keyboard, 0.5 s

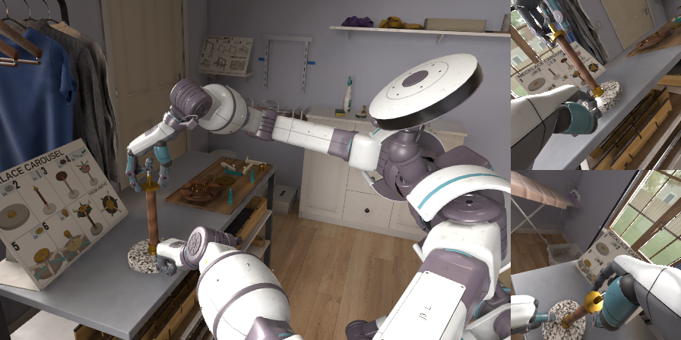R -268 413 907, -1 100 0, -98 -1 -20, 23, tips 10 27 153, 32 85 155, 9 55 87. L -196 638 797, -20 97 17, 76 26 -60, 0, tips 45 -96 117, 40 -136 150, 7 -49 81. Base. Camera 1469, 1 37 93, 100 -4 0

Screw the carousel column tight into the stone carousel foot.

R> z7 thumb 2 -18 1 index -6 18 3
